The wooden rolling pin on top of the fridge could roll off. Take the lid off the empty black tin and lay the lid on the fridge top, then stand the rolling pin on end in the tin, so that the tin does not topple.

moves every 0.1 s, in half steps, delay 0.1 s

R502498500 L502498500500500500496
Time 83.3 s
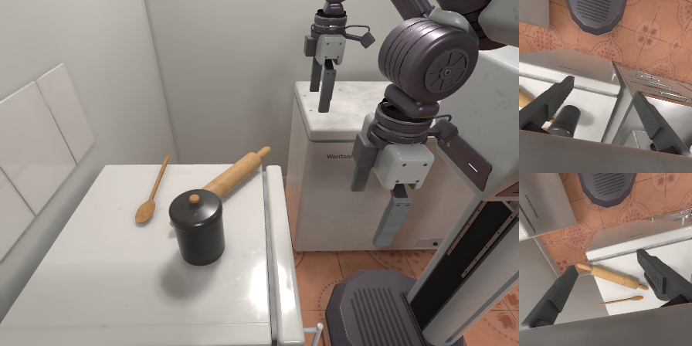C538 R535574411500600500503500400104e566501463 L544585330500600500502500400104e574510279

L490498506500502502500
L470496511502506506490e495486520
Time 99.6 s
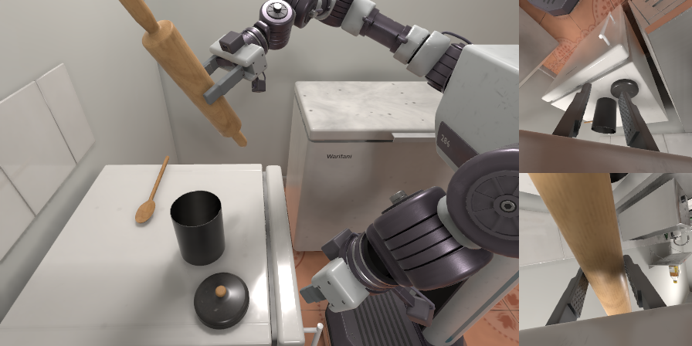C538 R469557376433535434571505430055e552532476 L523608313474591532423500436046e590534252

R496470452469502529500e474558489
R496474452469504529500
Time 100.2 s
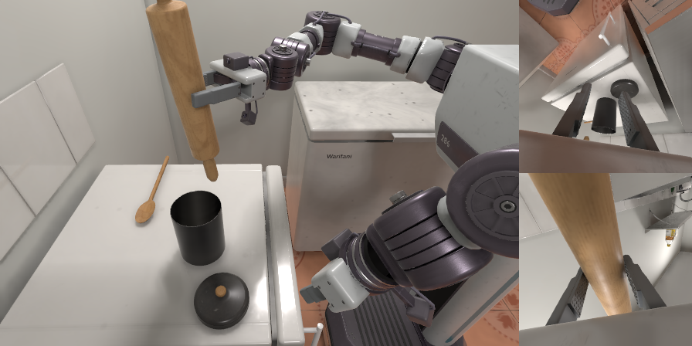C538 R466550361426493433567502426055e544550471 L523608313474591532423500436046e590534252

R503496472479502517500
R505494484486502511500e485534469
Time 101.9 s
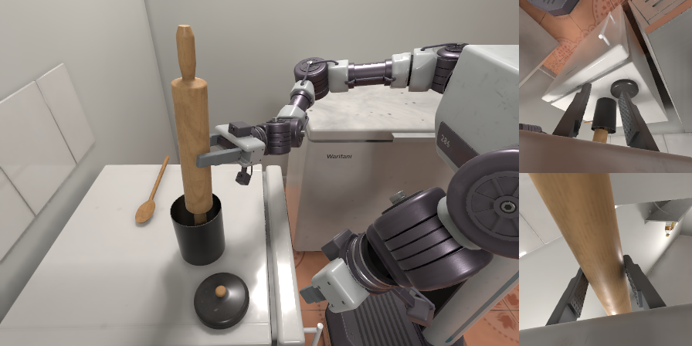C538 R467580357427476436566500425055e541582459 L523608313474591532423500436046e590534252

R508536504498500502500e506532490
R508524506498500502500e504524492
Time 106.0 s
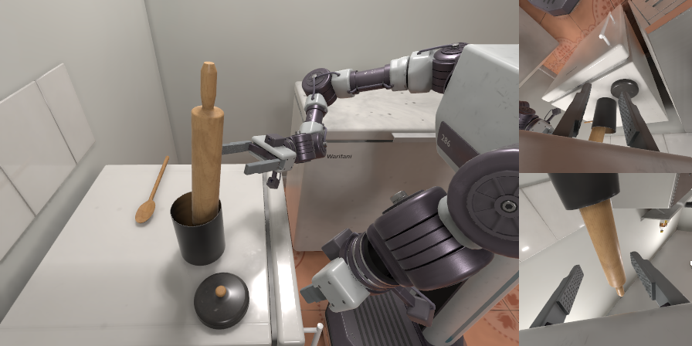C538 R489590376428470437566500425082e553591479 L523608313474591532423500436046e590534252

R535490527500500502503
R515494513500500500503
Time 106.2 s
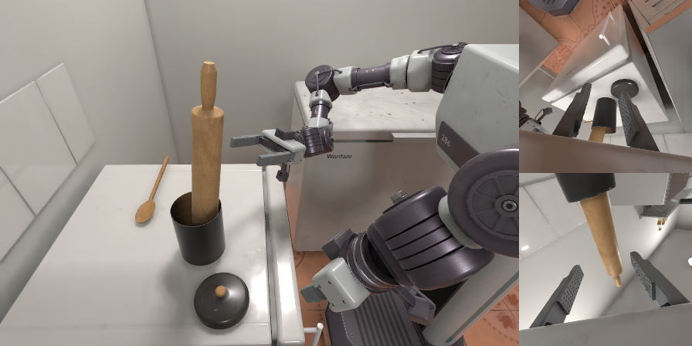C538 R493589380429470437566500425082e555591481 L523608313474591532423500436046e590534252

hold
R502498502
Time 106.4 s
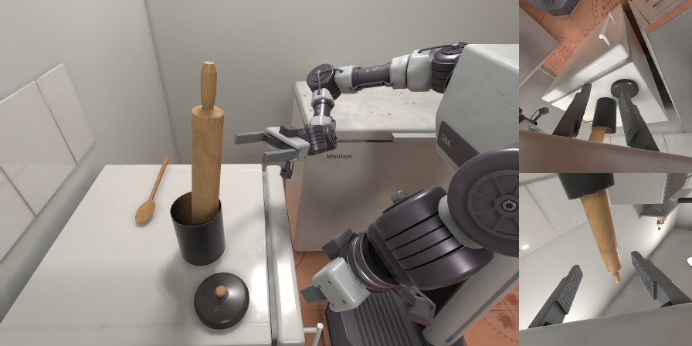C538 R495588381429470437566500425085e556591483 L523608313474591532423500436046e589534253

hold
hold
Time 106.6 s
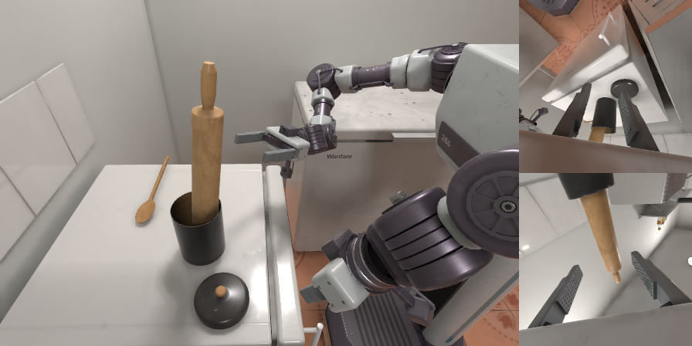C538 R495588381429470437566500425085e556591483 L523608313474591532423501436046e589534253

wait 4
R504498502
hold
R504498502
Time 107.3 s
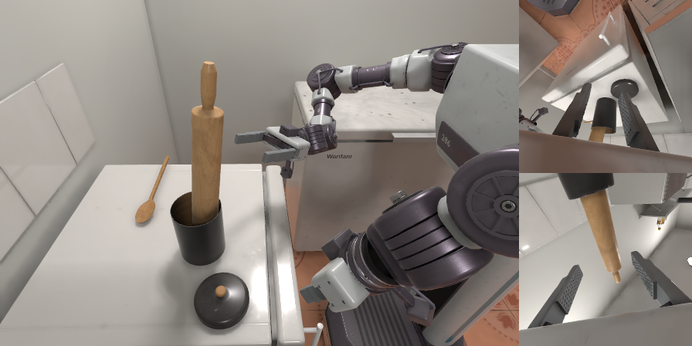C538 R495588381429470437566500425085e556591483 L523608313474591532423500436046e589534253

hold
hold
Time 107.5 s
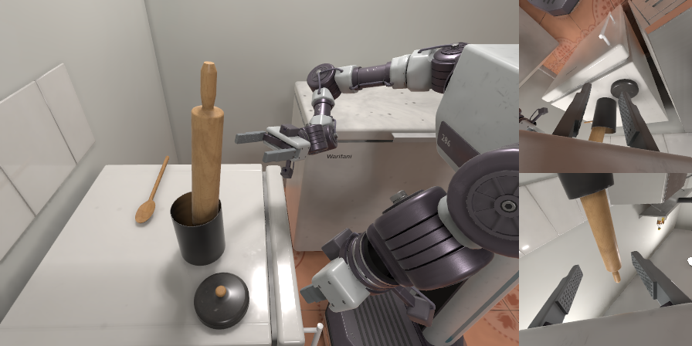C538 R495588381429470437566500425085e556591483 L523608313474591532423500436046e590534253

hold
hold
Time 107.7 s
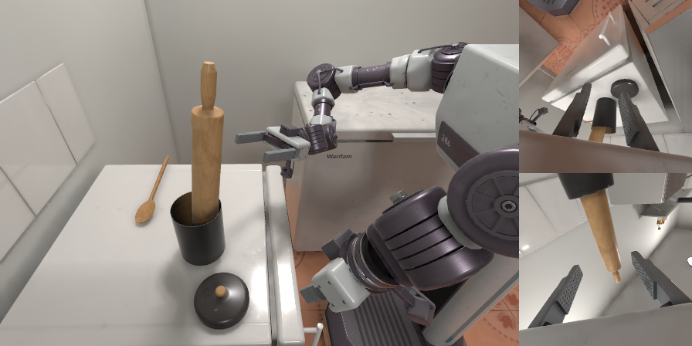C538 R495588381429470437566500425085e556591483 L523608313474591532423500436046e590534253

hold
hold
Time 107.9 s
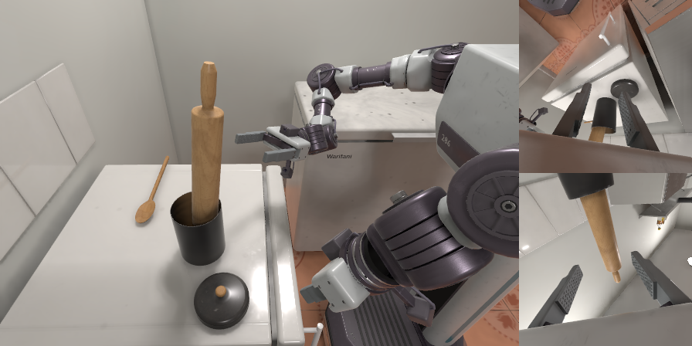C538 R495588381429470437566500425085e556591483 L523608313474591532423500436046e590534253

hold
hold
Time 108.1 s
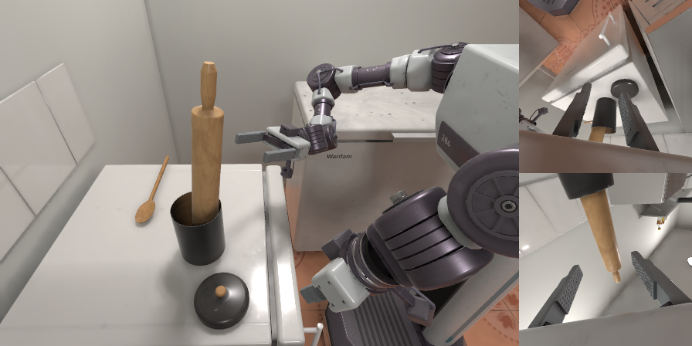C538 R495588381429470437566500425085e556591483 L523608313474591532423500436046e590534253

done
